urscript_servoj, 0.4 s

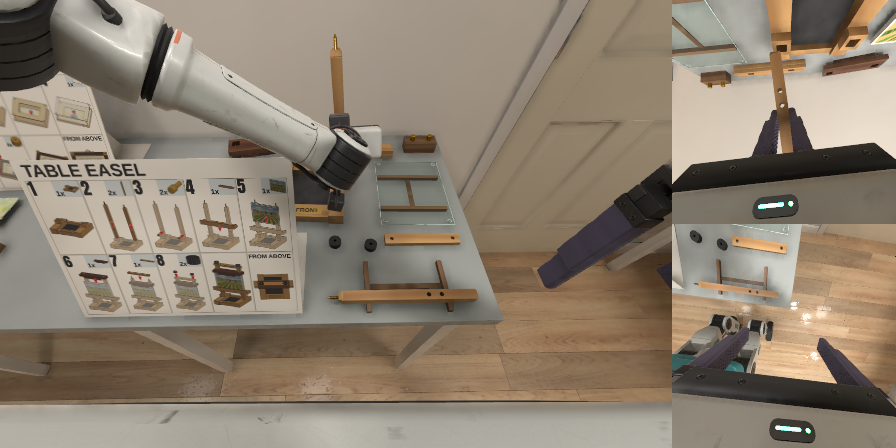R joints 95 81 -67 137 -68 108 -120, 276 -309 263, 0 0 -100, -1 -100 0, 128. L joints 109 -1 -131 92 -143 64 -53, 644 -12 188, 89 -1 -46, -1 100 -6, 19. Torso joints 361. Base. Head 0 54. Camera 143 0 541, 59 0 -81, 0 -100 0
servoj([1.6623, 1.4091, -1.1669, 2.3828, -1.1853, 1.8892, -2.0960]) # right
rq_move(0) # right
servoj([1.8985, -0.0235, -2.2874, 1.6067, -2.4876, 1.1084, -0.9274]) # left
rq_move(217) # left
set_torso([0.361])
set_base([0.000, 0.000, 0.0000])
set_head([-0.0044, 0.9401])

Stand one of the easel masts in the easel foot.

servoj([1.9014, -0.0122, -2.3338, 1.6135, -2.5816, 1.0822, -0.9362]) # left
rq_move(255) # left
